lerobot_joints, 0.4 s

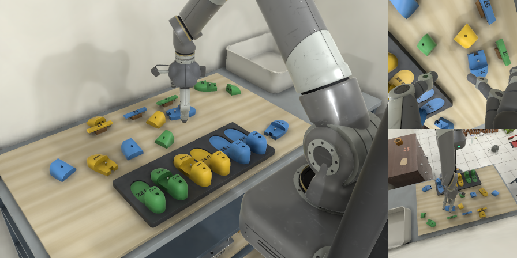R joints 6 40 -4 95 -10 51 12, 644 -95 100, 2 -2 -100, 80 -59 3, 68, tips 0 -47 176, 30 125 157, 0 45 178, -30 125 157. Torso joints 769. Base. Camera -168 576 781, 60 -54 -59, -64 -76 3
{"j1.pos": 5.6, "j2.pos": 40.0, "j3.pos": -4.4, "j4.pos": 95.1, "j5.pos": -10.4, "j6.pos": 50.7, "j7.pos": 12.0, "grip.pos": 45, "thumb_x.pos": 0.0, "thumb_y.pos": -46.6, "thumb_z.pos": 175.7, "index_x.pos": 30.3, "index_y.pos": 124.5, "index_z.pos": 156.9, "middle_x.pos": 0.0, "middle_y.pos": 44.9, "middle_z.pos": 178.3, "ring_x.pos": -30.3, "ring_y.pos": 124.9, "ring_z.pos": 156.8, "t1.pos": 769.2, "forward.pos": 0.0, "left.pos": 0.0, "turn_left.pos": 0.0}

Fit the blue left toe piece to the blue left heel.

{"j1.pos": 13.5, "j2.pos": 49.3, "j3.pos": 1.2, "j4.pos": 79.4, "j5.pos": -16.0, "j6.pos": 56.2, "j7.pos": -12.1, "grip.pos": 45, "thumb_x.pos": 0.0, "thumb_y.pos": -47.0, "thumb_z.pos": 175.7, "index_x.pos": 30.3, "index_y.pos": 124.5, "index_z.pos": 157.0, "middle_x.pos": 0.0, "middle_y.pos": 45.3, "middle_z.pos": 178.4, "ring_x.pos": -30.3, "ring_y.pos": 124.9, "ring_z.pos": 157.0, "t1.pos": 769.2, "forward.pos": -0.2, "left.pos": 0.0, "turn_left.pos": 0.0}
